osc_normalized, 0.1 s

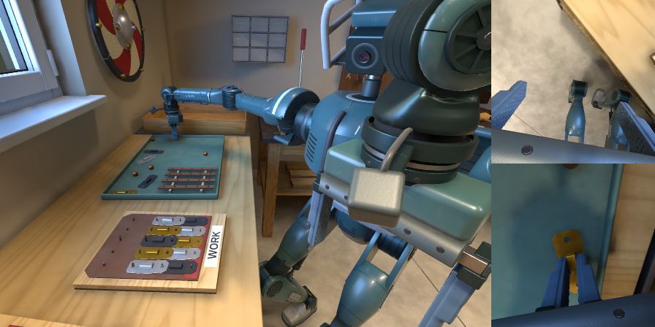R 249 -781 23, 0 0 -100, -29 -96 0, 11. L 415 243 250, 0 0 -100, 0 -100 0, 110. Base. Camera 613 307 455, -52 -72 -46, -82 58 2

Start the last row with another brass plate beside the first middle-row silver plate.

[0.000, 0.000, 0.037, 0.000, 0.000, 0.000, 1.00, 0.000, 0.000, 0.000, 0.000, 0.000, 0.000, -1.00, 0.000, 0.000, 0.000]
